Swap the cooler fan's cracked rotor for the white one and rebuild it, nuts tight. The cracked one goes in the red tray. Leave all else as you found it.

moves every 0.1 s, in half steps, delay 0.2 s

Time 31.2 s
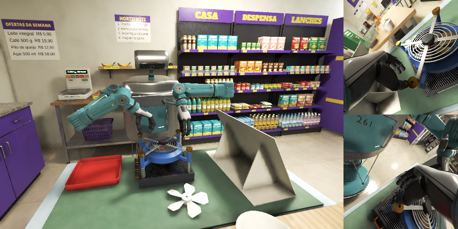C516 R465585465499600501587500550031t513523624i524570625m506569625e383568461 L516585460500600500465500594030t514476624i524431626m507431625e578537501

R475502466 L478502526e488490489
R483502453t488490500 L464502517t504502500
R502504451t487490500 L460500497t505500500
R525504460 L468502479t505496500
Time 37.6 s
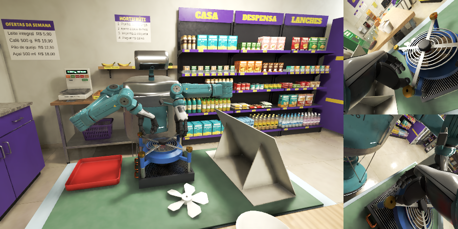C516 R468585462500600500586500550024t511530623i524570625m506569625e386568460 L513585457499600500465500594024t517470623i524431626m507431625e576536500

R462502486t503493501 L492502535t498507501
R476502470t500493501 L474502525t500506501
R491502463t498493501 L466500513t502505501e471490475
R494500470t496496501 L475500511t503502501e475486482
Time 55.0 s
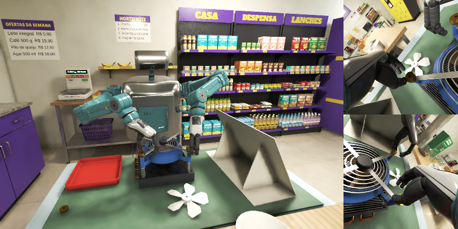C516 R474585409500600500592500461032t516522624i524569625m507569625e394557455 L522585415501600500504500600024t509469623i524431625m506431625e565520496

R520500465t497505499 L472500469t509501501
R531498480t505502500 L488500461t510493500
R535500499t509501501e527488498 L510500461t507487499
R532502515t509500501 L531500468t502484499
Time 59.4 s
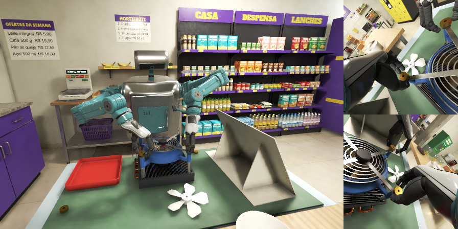C516 R470585407500600500592500461032t516522625i524569625m507569625e392556456 L519585417500600500505500600032t515478625i524431625m506431625e566519497

hold
hold
hold
hold
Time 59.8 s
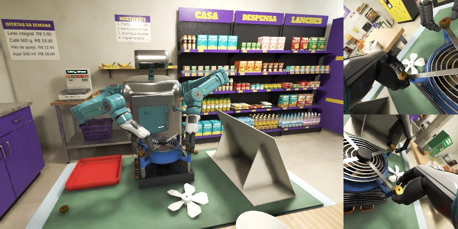C516 R470585407500600500592500461030t515524625i524569625m507569625e392556456 L519585417500600500505500600030t515476625i524431625m506431625e566519497

R500498500500500502500t500504500i500498501m499498501 L500500502t500497500i500503500m500503500
Rt500506500i500496501m499496501 Lt500495500i500505500m500505500
Rt500506500i500494500m500496500 Lt500495500i500505500m500505500
R500500500500498500500t500501500i500492500m500495500 L500500500500498500500t500495500i500505500m500505500
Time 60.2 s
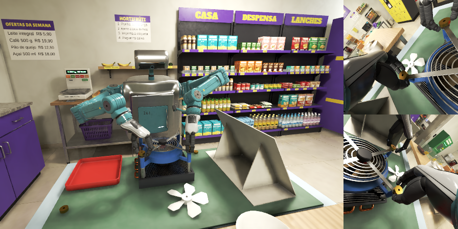C516 R470584408500600500592500461026t515527625i524567626m506567626e392556456 L519585418500600500505500600025t515474625i524433625m506433626e566519497

R500498500500484500500i500493499m500497499 L500498500500486500500t500499500i499501500m500501500
R500498500500470500500t501510497i499495498m500497498 L500496500500470500500t500491497i499504498m500503498
R500496500500464500500t502519494i498494497m500494497 L500494500500464500500t501483495i498508498m500507497
R500492500500466500500t503525492i498491497m500492497 L500492500500466500500t502478493i498511497m500510496
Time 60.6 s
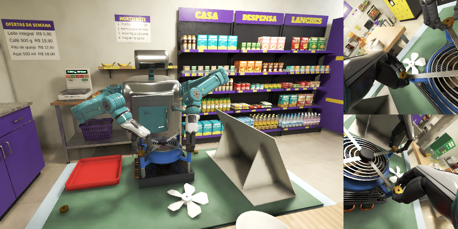C516 R470584408500600500596500472021t515527625i525562626m506564625e394556456 L519584418500600500494500600022t515472625i524435626m506436626e564518496

R500486500500478500500i498489497 L500488500500478500500
R500484500t502521493i498489496m499491496 L500486500i499512496e488486499
Rm499490496 L500490500
Ri498488496 Lm499510496
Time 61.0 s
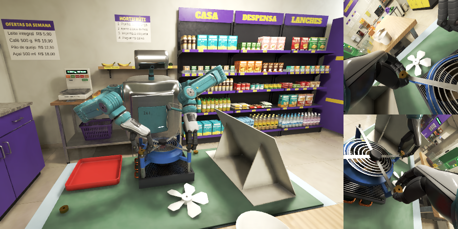C516 R470582407500600500599500488019t515530624i525564626m506565625e397554455 L519582418500600500477500597020t516471624i524436626m506437625e561515495

hold
R500500500
R500496500 L500496500
R500482498500506500500 L502480502
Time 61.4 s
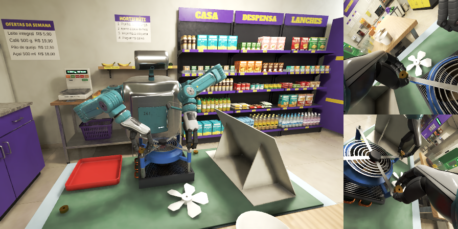C516 R470582408500600500599500488019t515530624i525563625m506565625e397555454 L519582418500600500478500597019t515471624i525436625m506437625e561515495

R497468497500512500500 L504464509
R486470491500516500500 L512470529
R475484482500518500500 L524486548
R463496474500522500500e472490504 L536498569
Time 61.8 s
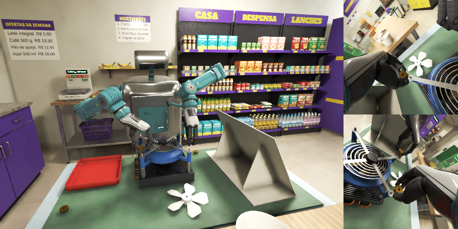C516 R469577407500600500598500480019t515530624i525563625m506565625e396552454 L520576420500600500478500597019t515471624i525436625m506437625e563512498

R454504468500526500500 L543500585
R457516472500528500500 L546498592e561490568
R466532478500528500500 L547502594e560494574
R479550485500528500500 L545508594
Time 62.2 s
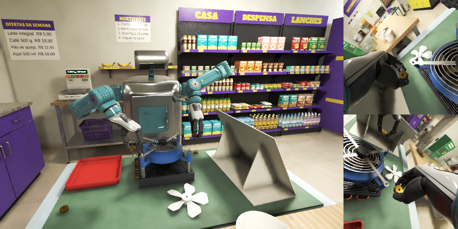C516 R460578401500600500593500463019t515530624i525563625m506565625e390551456 L529576437500600499478501597019t515471624i525436625m506437625e576510511

R489566494500530500500 L544520589e563534571
R498574498498530500500 L539544576502502498500e558556555
R500576500498530500500 L532570560
R500576500500528500500 L519588537e530562513
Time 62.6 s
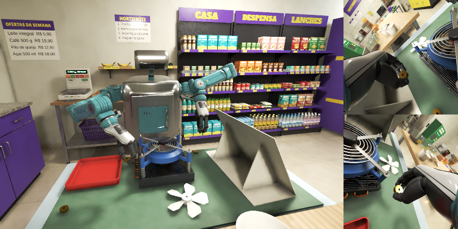C516 R457591399500600500582500443019t515530624i525563625m506565625e385558458 L538581456500600499478501598019t515471624i525436625m506437625e589517526

R500576500500528500500 L508598518e515560489
R500576500500530500500e497520505 L503604505e509566477
R500574500500528500500e500532510 L500604500e505570477
R498564500498524500500 L500594502e502558480
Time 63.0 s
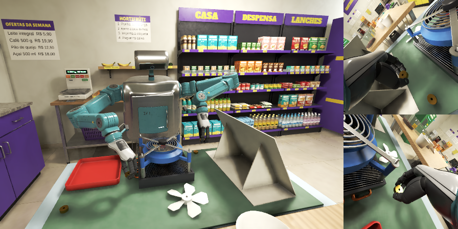C516 R457607399500600501568501427019t515530624i525563625m506565625e384564460 L541601461500600500479500598019t515471624i525436625m506437625e593530525

R500558502500522500500 L500582502
R500540500500516500500 L500560500
R500530500500512500500 L500542500e501536496
R500516500t504521493i497488496 L500520500e503526503
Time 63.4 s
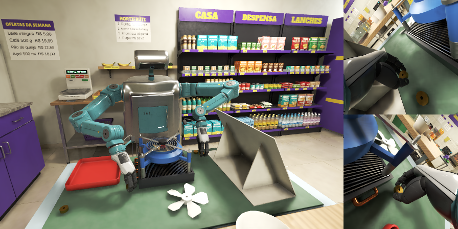C516 R457619399500600501556500417019t515530624i525563625m506565625e385571462 L541619461500600500479500598019t515471624i525436625m506437625e592541521

hold
L500500500
hold
Rt502516495i498491497m500493497 Lt501484495i498508497m500507497
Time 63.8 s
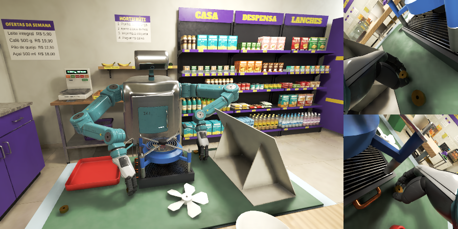C516 R457621399500600500553500415019t516530624i524564625m506564625e385572462 L541621461500600500479500598019t515471624i525436625m506437625e593544521

R500502500t500505499i499497499m500498499 Lt500495499i499503499m500502499
Rt500499500i500501500m500501500 L500502500t500501500i500499500m500499500
Rt500499500i500501500m500501500 Lt500501500i500499500m500499500
R500494500t500499500i500502500m500502500 L500496500t500502500i500499500m500499500
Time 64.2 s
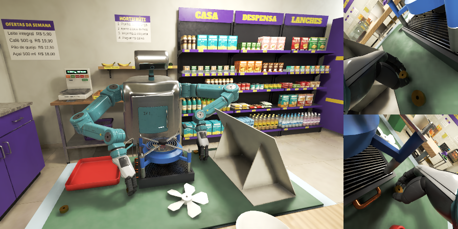C516 R457621398500600500553500415021t516528625i524565626m506565625e385572462 L541621461500600500479500598021t515472624i525435625m506436625e593544521

R500470500500502500500t500498500i500502500m500502500 L500474502t500503500i500498500m500498500
R500440500500504500500t500495500i500506500m500506500 L500450500500502500500t500505500i500495500m500494500
R500416500500510500500t500490500i500511500m500511500 L500436500500510500500t500508500i500491500m500490500
R500406500500514500500t500489500i500511500m500511501 L500432500500516500500
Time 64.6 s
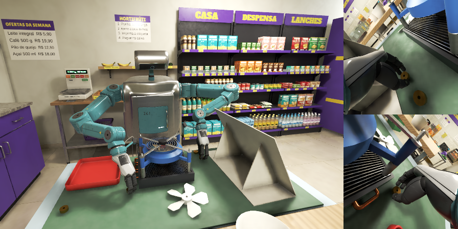C516 R457615398500600500552500415028t516525625i524568626m506569625e385570461 L541616461500600500479500598028t515475624i525432625m506433625e593542523

R502402500500516500500 L500434500500524500500i499496500e509466533
R503400503500516500500 L500436500500530500500m501499500e510468537
R509402508500518502500m501501500 L500438500500532500500e510474537
R519406518500520502500 L500440498500530500500
